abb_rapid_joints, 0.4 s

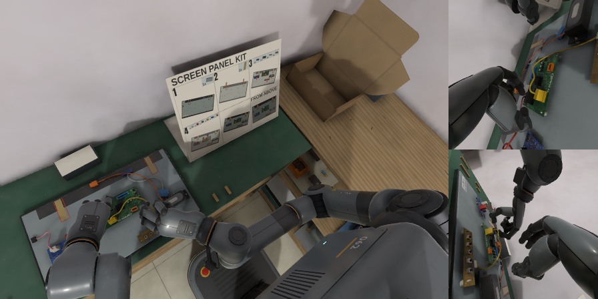R joints 19 12 -76 110 -49 -55 37, 409 189 111, 76 13 -63, 34 75 57, 42, tips 16 18 124, 26 76 124, 6 76 125, -13 41 66. L joints -18 51 -1 131 39 -53 -13, 484 329 50, 28 19 -94, -79 60 -11, 12, tips 17 -26 108, 26 -66 109, 6 -43 75, -13 -40 67. Torso joints 618. Base. Camera 280 196 733, 27 -38 -89, -54 -82 18
T_ROB_R: MoveAbsJ [18.7,12.2,-75.8,109.9,-49.2,-54.7,37.0], vmax, fine, tool0;
T_ROB_R: g_MoveTo 41.9;
T_ROB_R: Set_thumb [16.4,17.7,123.9];
T_ROB_R: Set_index [26.2,76.3,124.5];
T_ROB_R: Set_middle [5.6,76.0,124.9];
T_ROB_R: Set_ring [-13.2,40.7,66.3];
T_ROB_L: MoveAbsJ [-18.1,50.8,-1.2,131.5,39.3,-53.0,-13.5], vmax, fine, tool0;
T_ROB_L: g_MoveTo 11.7;
T_ROB_L: Set_thumb [16.8,-26.4,107.6];
T_ROB_L: Set_index [25.7,-65.9,108.6];
T_ROB_L: Set_middle [5.6,-43.3,74.8];
T_ROB_L: Set_ring [-13.1,-40.0,66.6];
Set_torso [617.6];
Set_base [0.0,0.0,0.0];

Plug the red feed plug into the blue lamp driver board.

T_ROB_R: MoveAbsJ [18.7,12.1,-75.8,109.9,-49.1,-54.7,37.0], vmax, fine, tool0;
T_ROB_R: g_MoveTo 41.3;
T_ROB_R: Set_index [26.1,75.7,125.3];
T_ROB_R: Set_middle [5.6,75.5,124.8];
T_ROB_R: Set_ring [-13.4,40.8,65.8];
T_ROB_L: MoveAbsJ [-18.6,50.4,-1.7,130.8,38.8,-51.9,-14.1], vmax, fine, tool0;
T_ROB_L: g_MoveTo 11.9;
T_ROB_L: Set_thumb [16.9,-26.3,107.7];
T_ROB_L: Set_index [25.6,-65.9,108.5];
T_ROB_L: Set_middle [5.6,-43.5,74.6];
T_ROB_L: Set_ring [-13.2,-40.2,66.4];
